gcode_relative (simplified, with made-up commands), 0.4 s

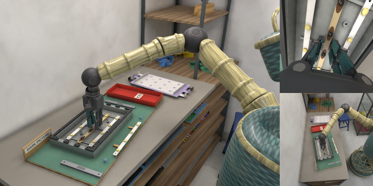R 810 -8 45, 0 1 -100, 98 21 0, 27. Camera 29 712 741, 52 -72 -46, -80 -59 1

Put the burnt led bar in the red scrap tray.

G91 G1 X0.1 Y0.9 Z-10.9
